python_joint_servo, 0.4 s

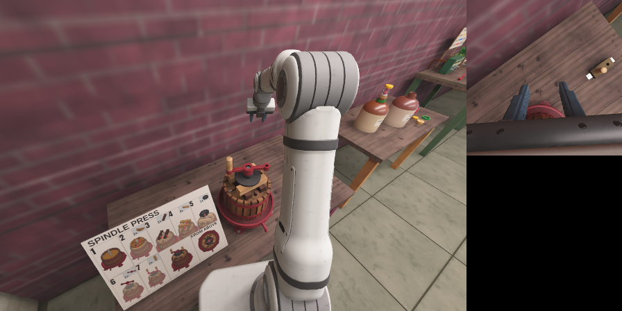R joints 7 24 92 -1 39 3, 692 -80 387, 41 -6 -91, -16 -99 0, 43. Torso joints 537. Base. Camera 5 137 833, 72 -11 -69, -15 -99 0
arm.servo_j([0.121, 0.412, 1.610, -0.022, 0.689, 0.053])
arm.gripper.move(0.043)
torso.move(0.537)
base.move(0.000, 0.000, 0.000)

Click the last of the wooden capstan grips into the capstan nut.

arm.servo_j([0.240, 0.541, 1.546, -0.026, 0.623, 0.071])
